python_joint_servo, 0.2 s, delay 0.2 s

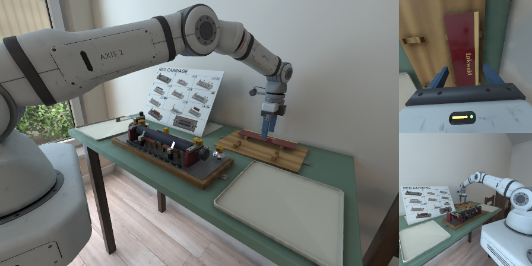R joints 1 66 44 0 70 -109, 802 -12 52, 0 0 -100, 95 31 0, 84. Torso joints 467. Base. Camera 179 -402 307, 55 75 -37, 81 -58 4
arm.servo_j([0.016, 1.155, 0.760, -0.001, 1.229, -1.901])
arm.gripper.move(0.084)
torso.move(0.467)
base.move(0.000, 0.000, 0.000)

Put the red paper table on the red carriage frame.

arm.servo_j([0.014, 1.164, 0.762, -0.002, 1.217, -1.899])
